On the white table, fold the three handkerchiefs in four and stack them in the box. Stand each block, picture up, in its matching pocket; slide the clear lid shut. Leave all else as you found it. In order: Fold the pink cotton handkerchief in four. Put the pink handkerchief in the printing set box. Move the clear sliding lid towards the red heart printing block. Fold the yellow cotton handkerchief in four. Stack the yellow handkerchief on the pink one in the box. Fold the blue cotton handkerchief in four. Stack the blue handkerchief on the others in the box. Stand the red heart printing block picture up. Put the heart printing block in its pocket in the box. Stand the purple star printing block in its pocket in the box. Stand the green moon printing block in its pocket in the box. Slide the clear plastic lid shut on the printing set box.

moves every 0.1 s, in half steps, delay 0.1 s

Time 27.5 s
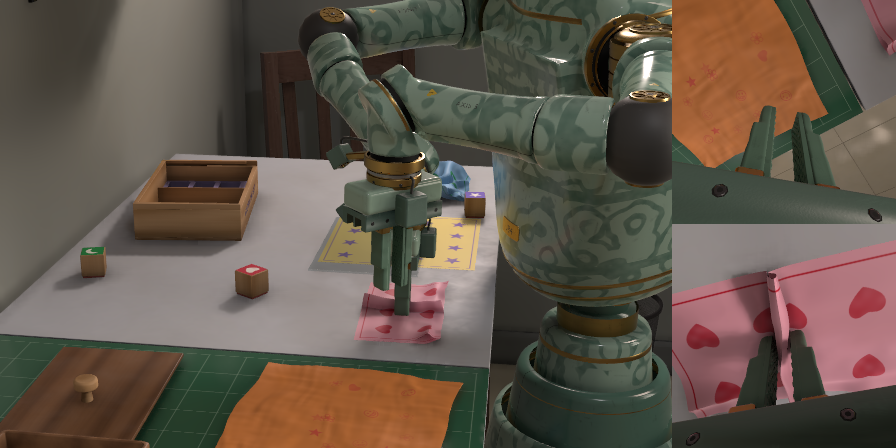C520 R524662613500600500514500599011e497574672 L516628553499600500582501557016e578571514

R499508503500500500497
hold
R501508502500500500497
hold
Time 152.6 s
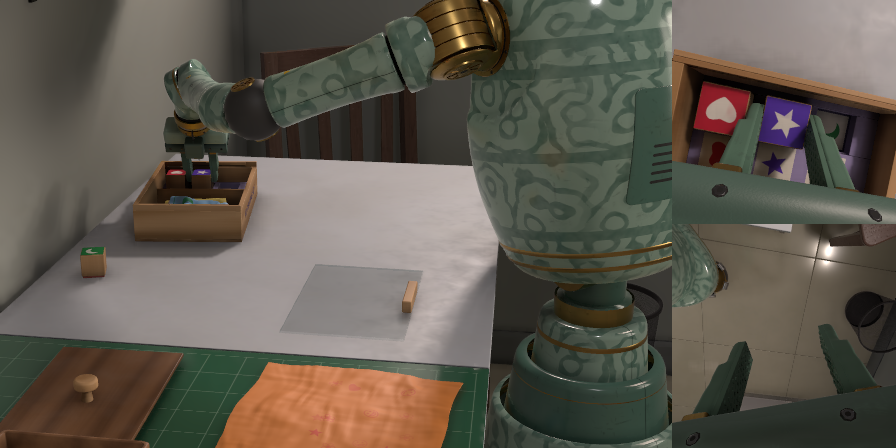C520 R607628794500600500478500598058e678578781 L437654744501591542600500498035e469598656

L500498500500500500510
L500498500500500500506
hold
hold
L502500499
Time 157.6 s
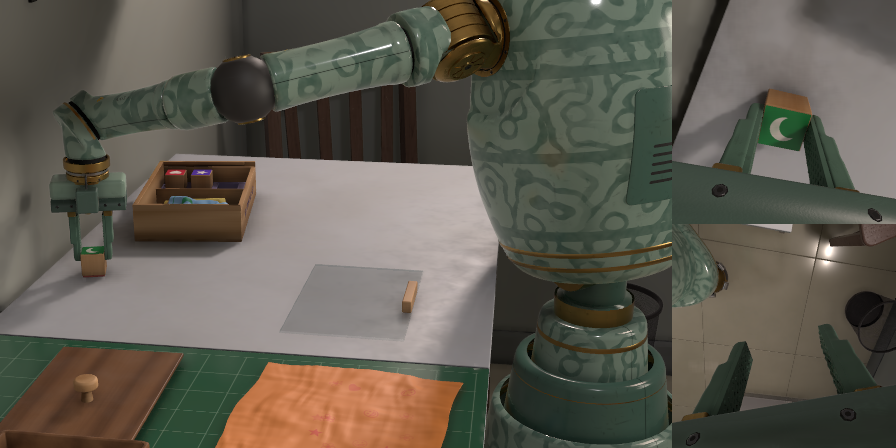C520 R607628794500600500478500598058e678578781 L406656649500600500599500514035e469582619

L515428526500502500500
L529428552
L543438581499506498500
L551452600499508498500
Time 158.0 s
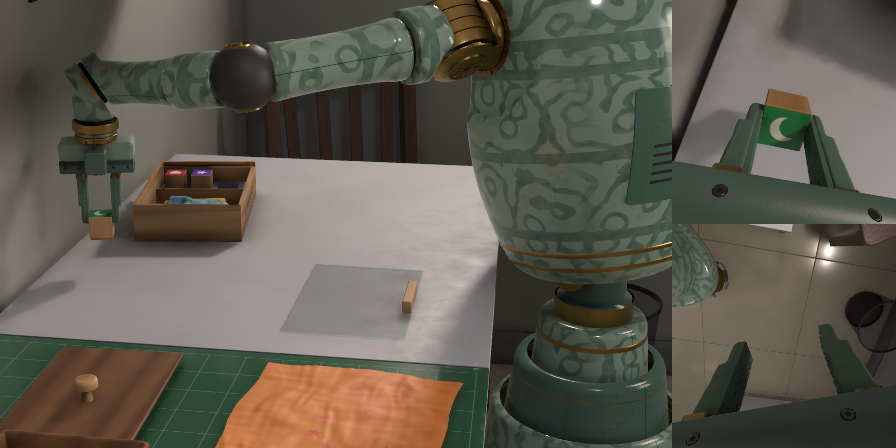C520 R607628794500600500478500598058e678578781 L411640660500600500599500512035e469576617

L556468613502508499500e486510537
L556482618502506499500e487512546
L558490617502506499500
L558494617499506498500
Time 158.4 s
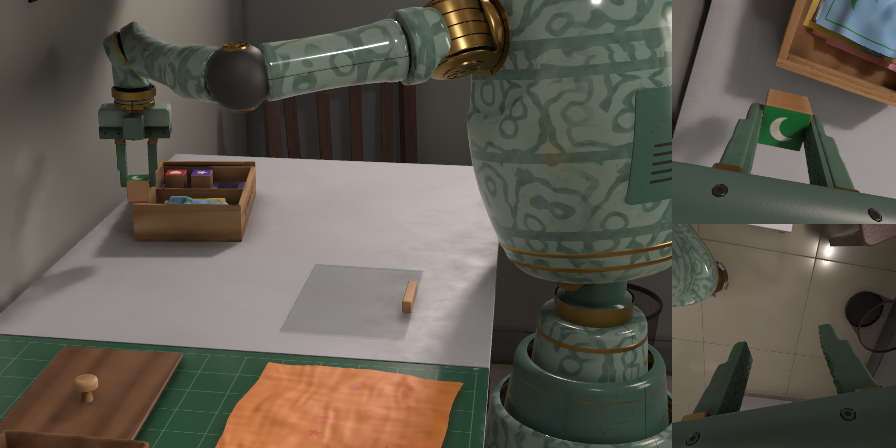C520 R607628794500600500478500598058e678578781 L422636685500600500600500507035e466579626

L556496618499506498500
L556496618502506499500
L558494617503506501500
L557494615500506500500
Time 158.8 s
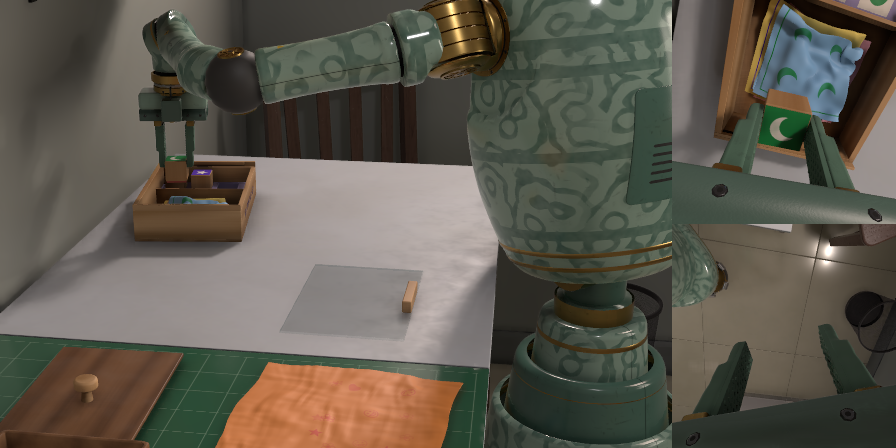C520 R607628794500600500478500598058e678578781 L434635710500600500600500503035e465584644

L553494612500506500500
L551496604502506499500
L540496581
L526498552500504500500
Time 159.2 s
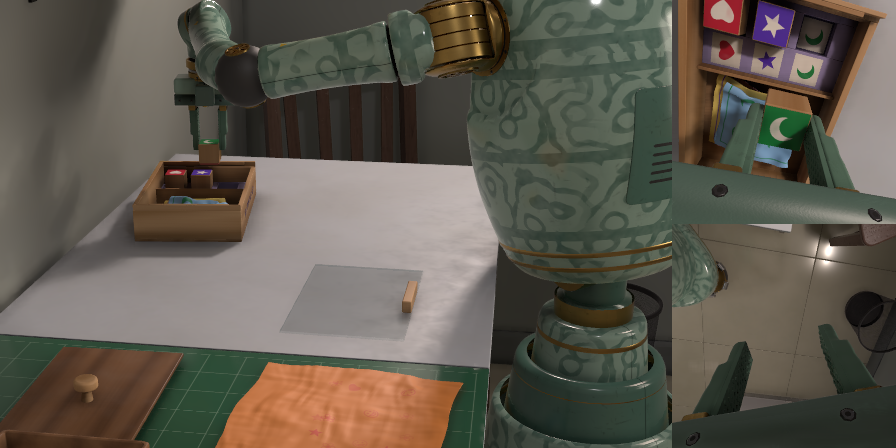C520 R607628794500600500478500598058e678578781 L444634731500600500600500499035e467585662

L512498525
hold
hold
hold
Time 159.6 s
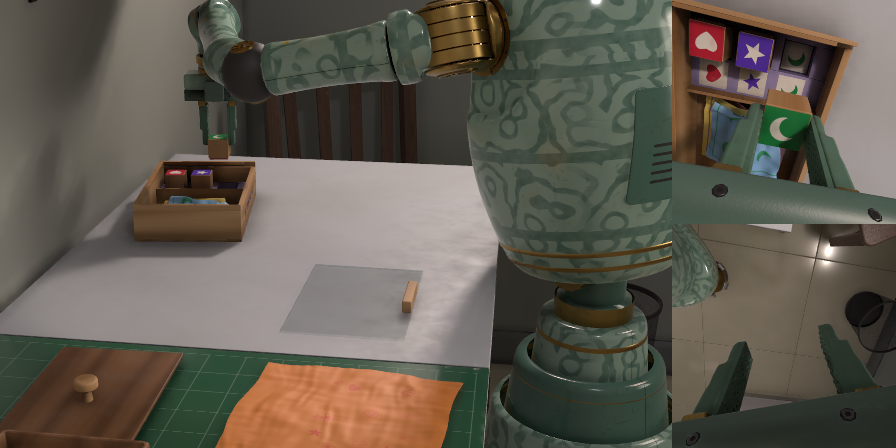C520 R607628794500600500478500598058e678578781 L446634735500600499600500498035e468585666

hold
L510516522513500511500
L517534543524500523500
L518550540524500523500
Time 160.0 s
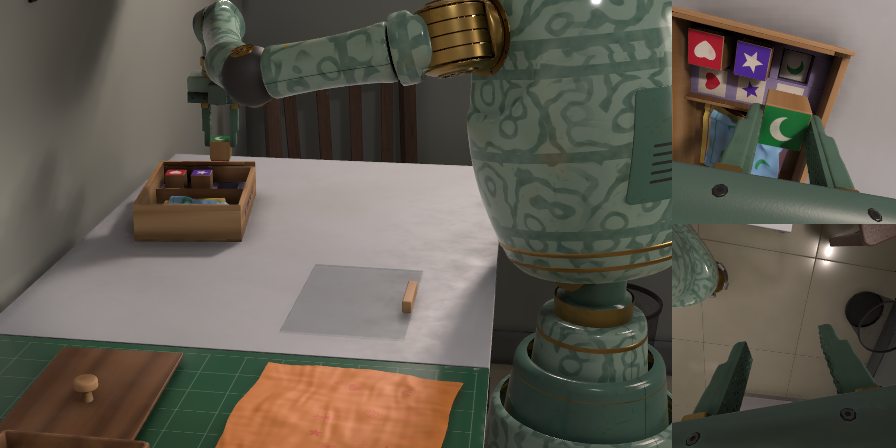C520 R607628794500600500478500598058e678578781 L447636738495600505600505498035e468587665

L513556527519500517500
L503550514513500511500
L497538506
L497524502
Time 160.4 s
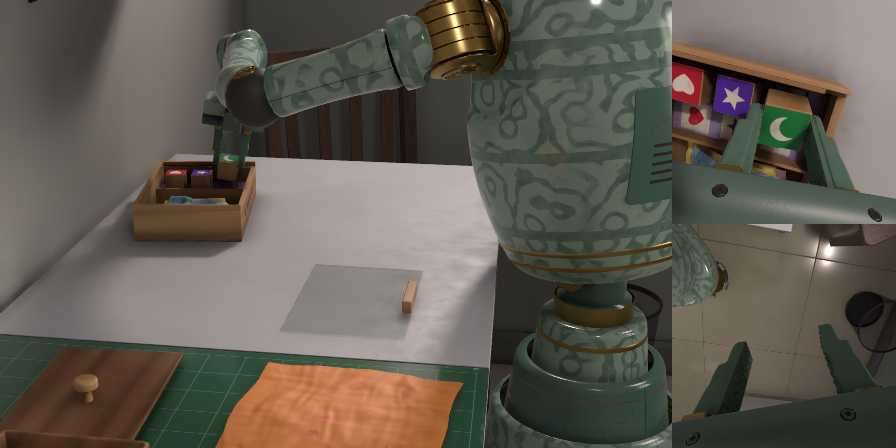C520 R607628794500600500478500598058e678578781 L449647743484597516599517499035e469594662

L502516499
L503508496
L503504494
L502502492
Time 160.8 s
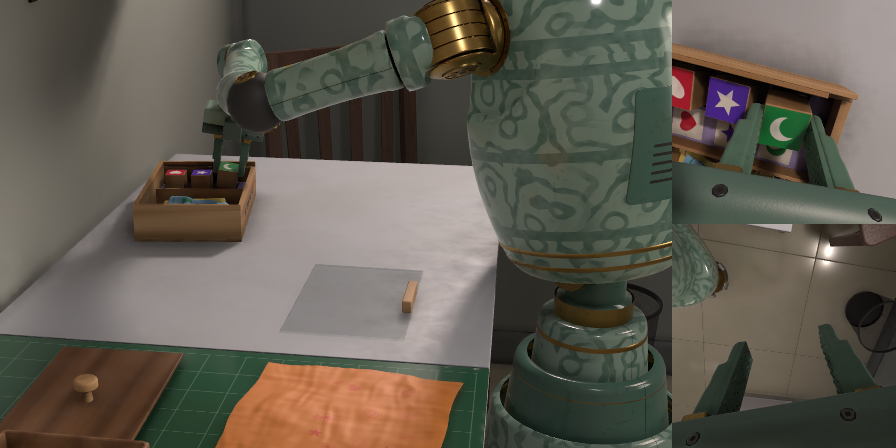C520 R607628794500600500478500598058e678578781 L449650743484597517599517499035e470596662

L502502492
L505502493
L506502494
L503502498492500493500
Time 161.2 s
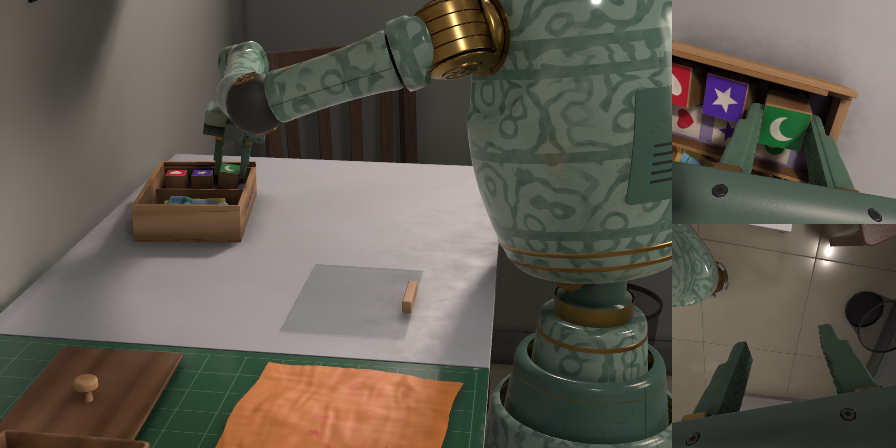C520 R607628794500600500478500598058e678578781 L449651742484597517599517499035e470596661

L498504501485500485500
L496506505481500483500
L496504505481500483500
L497506506485500485500
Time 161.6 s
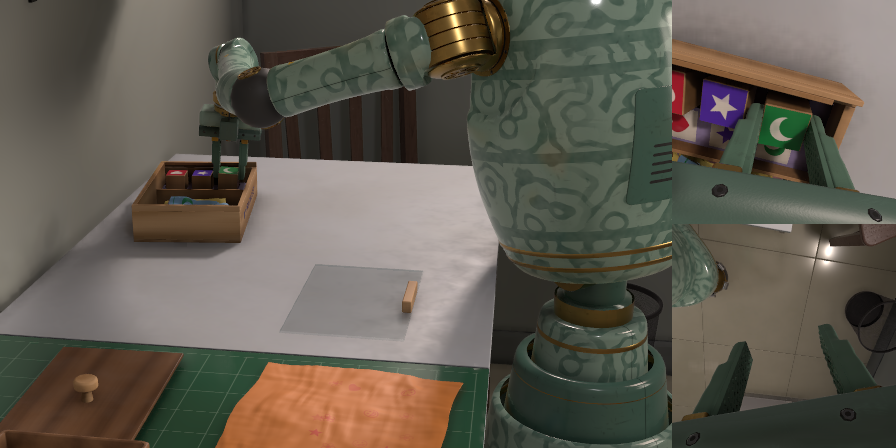C520 R607628794500600500478500598058e678578781 L449652742495600505600505498035e472595670

L497508504490500490500
hold
L500502500499500498500
L500500500500500500500
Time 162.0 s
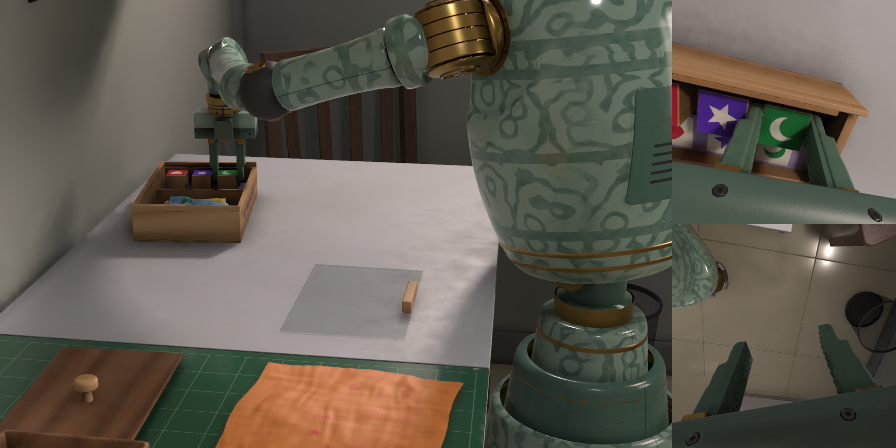C520 R607628794500600500478500598058e678578781 L449653743500600500600500498035e473594675

L500498500
L500498500500500500510
L500498500500500500506
hold
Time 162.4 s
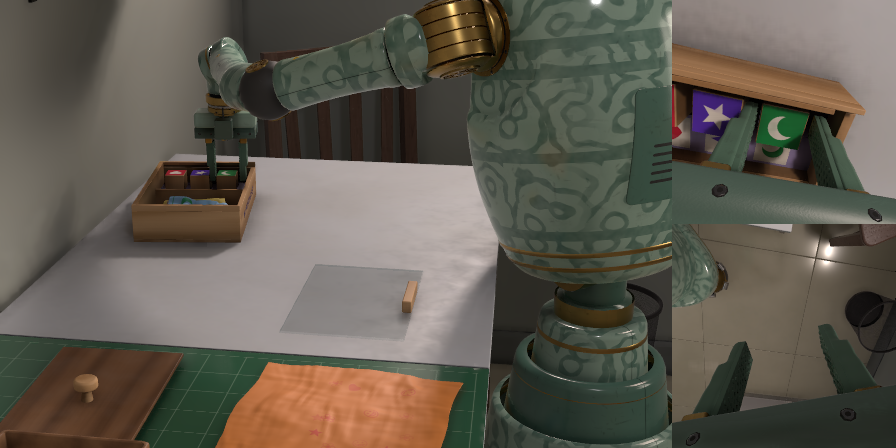C520 R607628794500600500478500598058e678578781 L449653743501600499600499498043e473594675

hold
hold
L502498499
L503494498
L503476498
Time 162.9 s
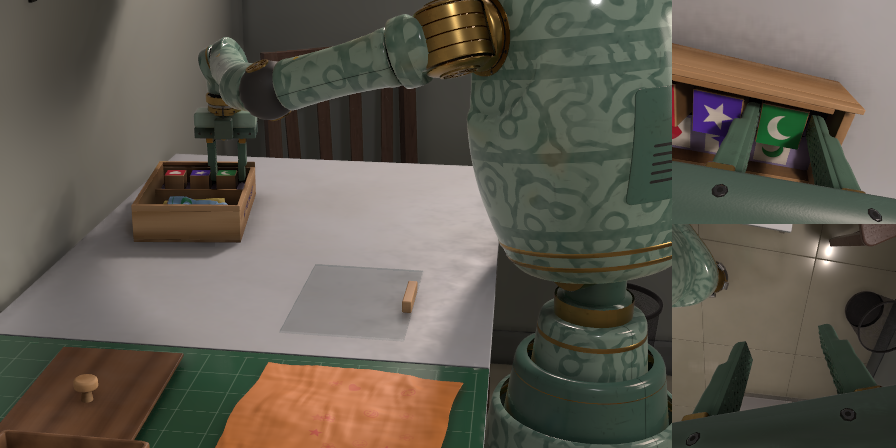C520 R607628794500600500478500598058e678578781 L449653743500600499600500498041e473594675

L503458496
L504440479500508500500
L508434457500516500500
L513442424500528500500
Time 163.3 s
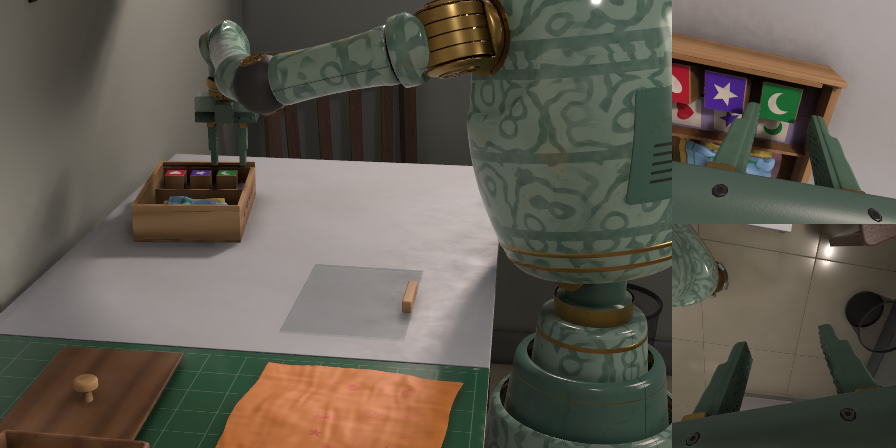C520 R607628794500600500478500598058e678578781 L449644740500600499600500494041e471591672

L520456395500540500500
L522472378498544501500
L521484374497544499500
L523492373499542498500
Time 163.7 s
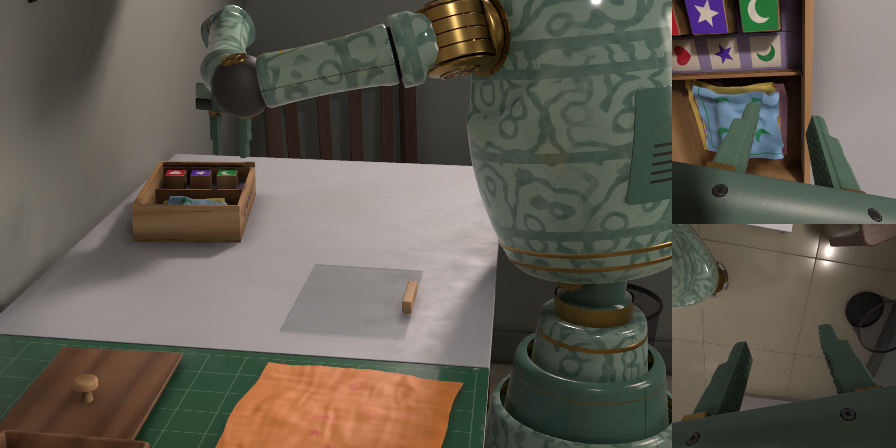C520 R607628794500600500478500598058e678578781 L453635719499600500594501467041e465587651

L523496373499540498500
L523498373497540499500
L523498373497540499500
L524496375499538498500
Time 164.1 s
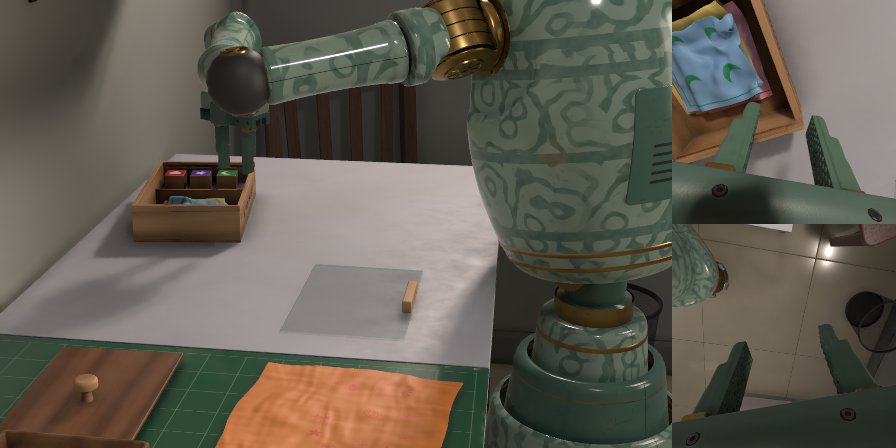C520 R607628794500600500478500598058e678578781 L458634689499600500579501438041e469576617

L524496375499538498500
L523498380499538498500
L519498391500534500500e566420425
L515498416500526500500
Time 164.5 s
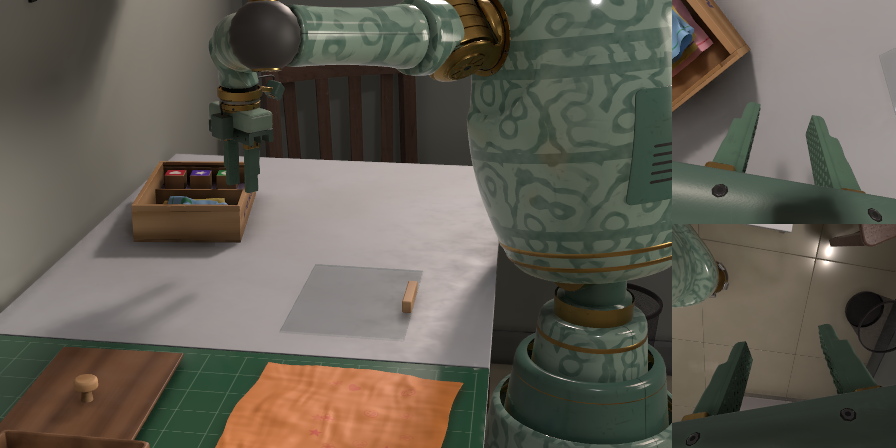C520 R607628794500600500478500598058e678578781 L462634664500600500560500420041e481556597

L510498444499518498500
L505498472
hold
L499500498
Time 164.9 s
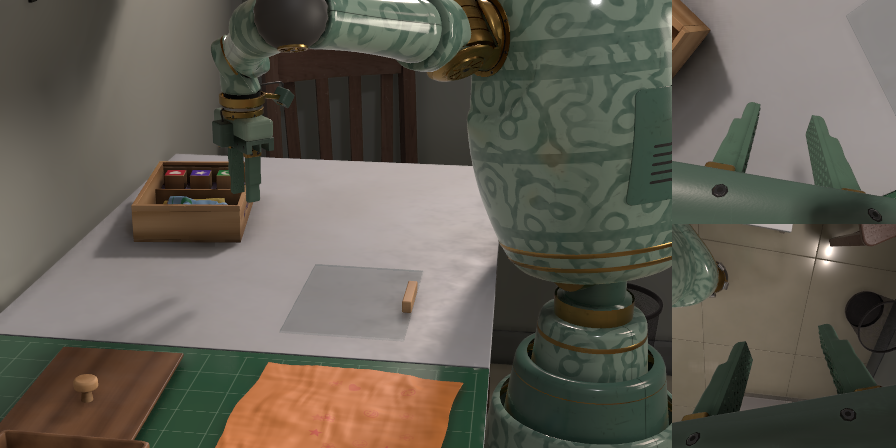C520 R607628794500600500478500598058e678578781 L463633657500600500553500415041e486552593

hold
hold
B501497506
B503493515
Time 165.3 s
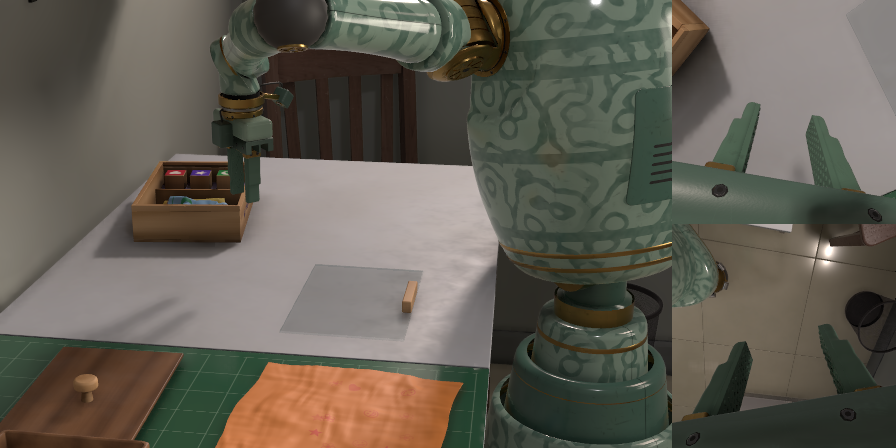C520 R607628794500600500477500597058e678578781 L463633656501600500554500416041e487552593

B506488527
B508483538
B510478548
B513474556
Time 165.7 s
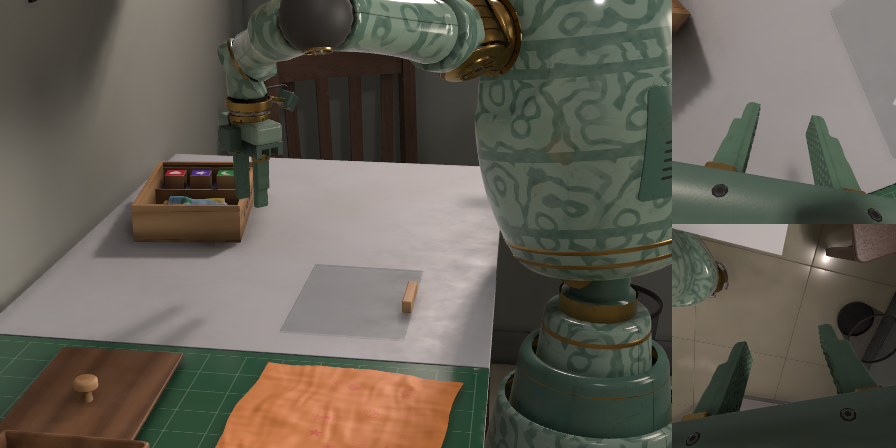C520 R599628799500600500469500595058e672578790 L467634649501600500561500421041e494552589

B515470564
B516468571
B517466576
B518464579
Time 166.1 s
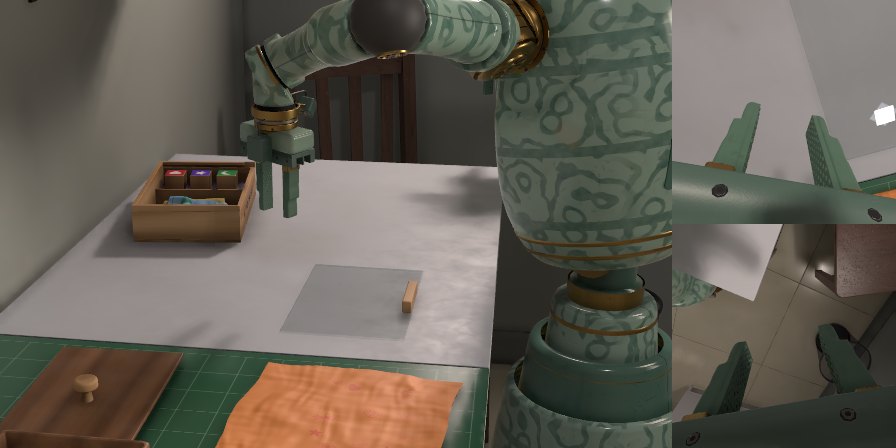C520 R576628809500600500449500586058e647578819 L481633634500600500577500436041e523552580

B519463580
B519464580
B518465579
B517466576
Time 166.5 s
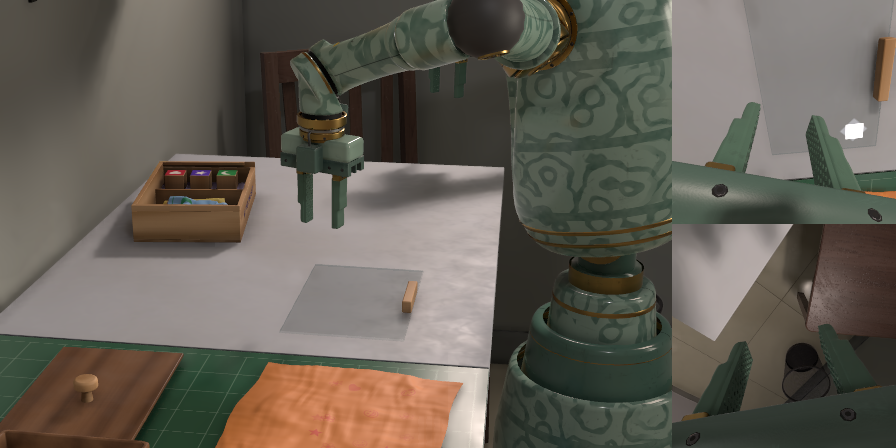C520 R550628814500600500430500571058e617578840 L499633622500600500590500456041e552552579

B516468571
B515470565
B513474557
B511478548
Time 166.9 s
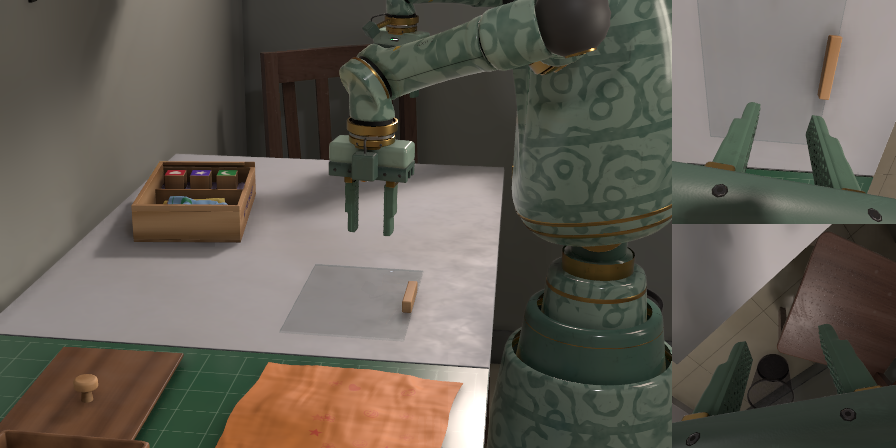C520 R528628813500600500417500556058e589578851 L515633615500600500597500474041e576552583

B508483539
B506487528
B503492517
hold
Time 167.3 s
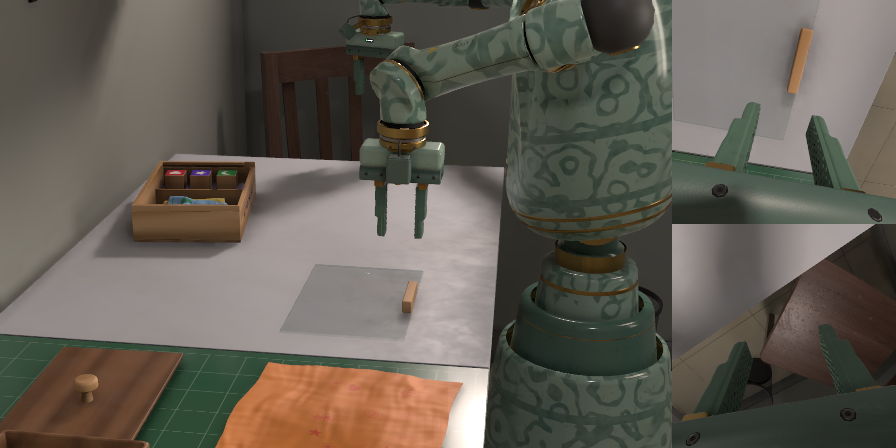C520 R518628811500600500413500549058e577578854 L523633612500600500599500483041e585552586

hold
L502500499
hold
hold
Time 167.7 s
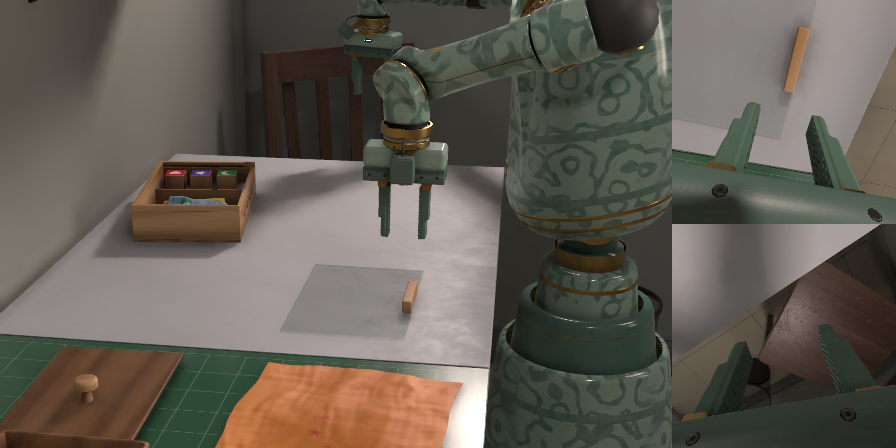C520 R518628811500600500413500549058e575578855 L524633612500600500599500483041e586552587

hold
hold
L506526510500500500509
L510556522
L513580527
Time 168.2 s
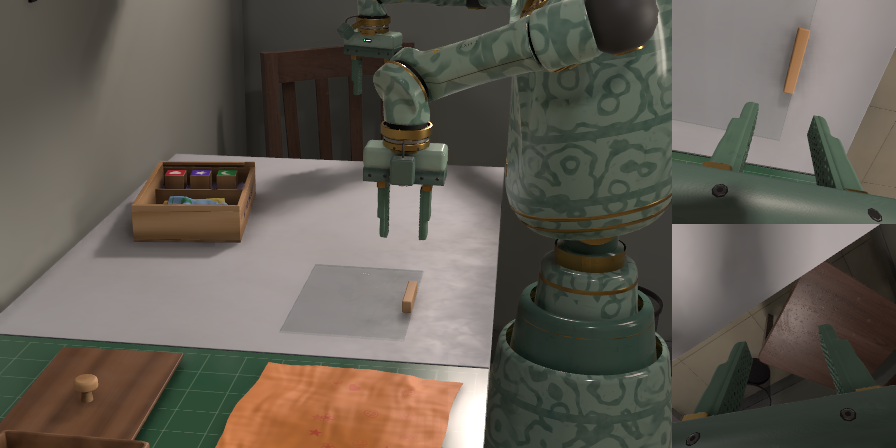C520 R518628811500600500413500549058e575578855 L524637614501600500599500483050e584554586

L516586528501500502500
L513574523
L507558512
L503548505
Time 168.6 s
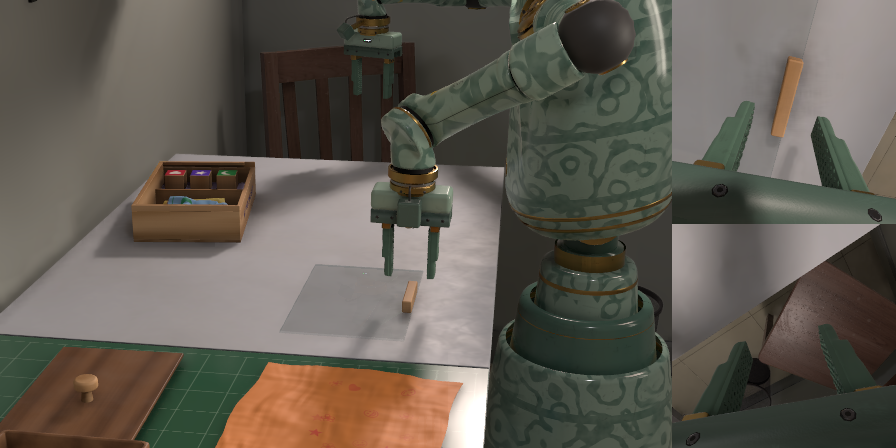C520 R518628811500600500413500549058e575578855 L527654618500600500599500483050e578560585

L501540502
L500522500
L500506500
hold
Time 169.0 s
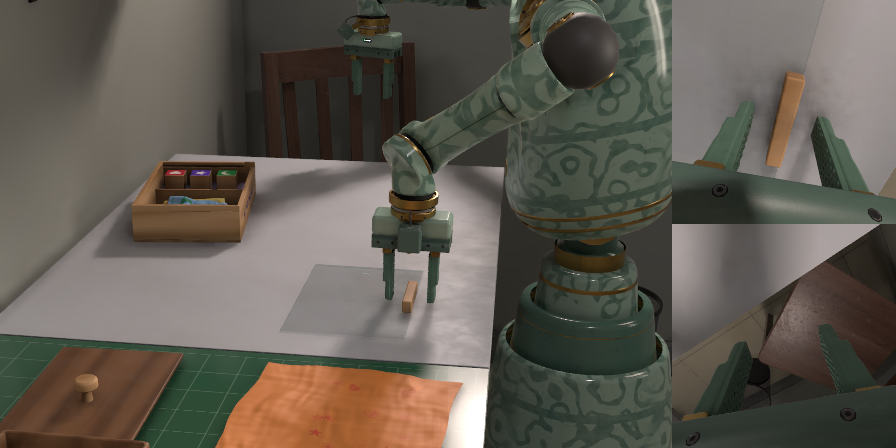C520 R518628811500600500413500549058e575578855 L527661619500600500599500483050e575562585

hold
R478500478502494503460 L500500500500500500460
R454500455501490506460 L500496500500500500460
R429500430503484510466 L499474498500500500465
R413498413503480514500 L499450503
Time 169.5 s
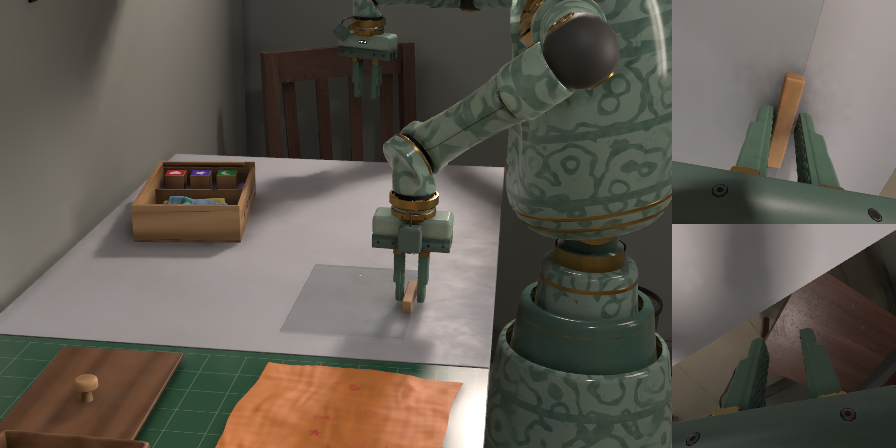C520 R513628806498600501411498545018e569579852 L527661619500600500599500483013e575562585

R405498404504478516500 L497436520500498500500
R403498403503478514500 L492432539
R401500404503478514500 L486430565500496500500
R400500402503478517500 L481432589
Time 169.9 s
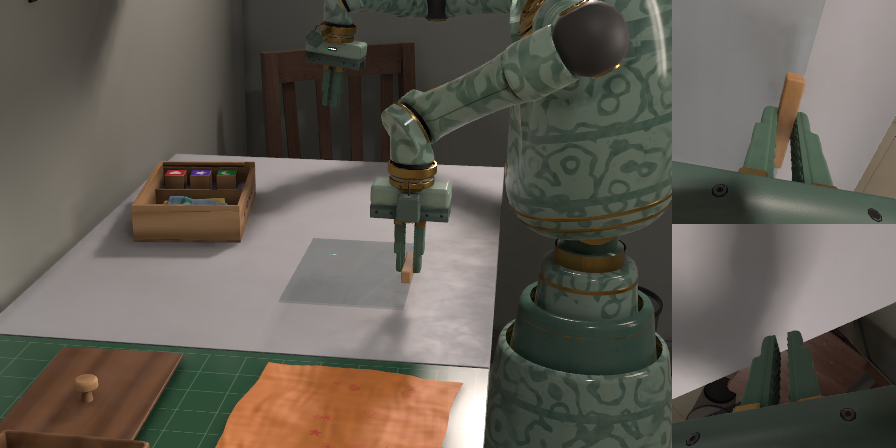C520 R494628787489599502406488531009e550583838 L526649623500600500599500484013e578559586

R402498401504476519500 L476444605500496500500
R403498400503476517500 L472458614502494499500
R405498404503478517500 L471474621502494499500e382596536
R410498413504480516500 L471484624502496499500
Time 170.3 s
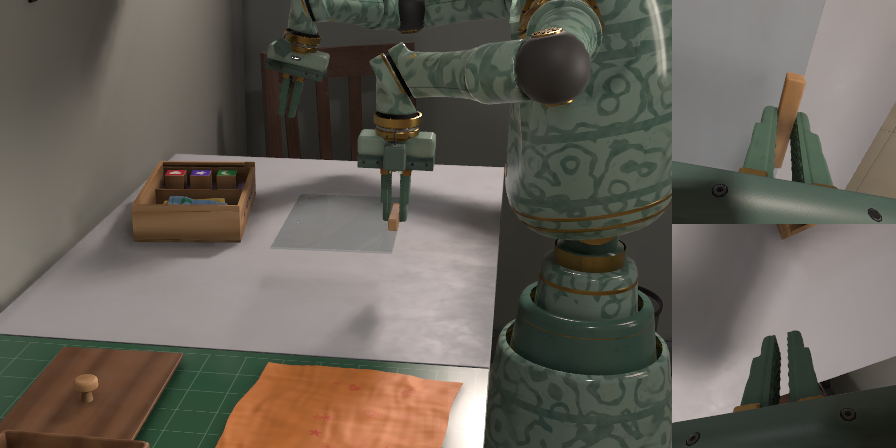C520 R473629767478598502404478515009e535585817 L521637644500600500599500488013e564570587

R431498433502484512500 L469488625500496500500
R454496455500490509500 L471492624501494502500
R478498478501494506500 L471492626501494502500
L471492626503494501500
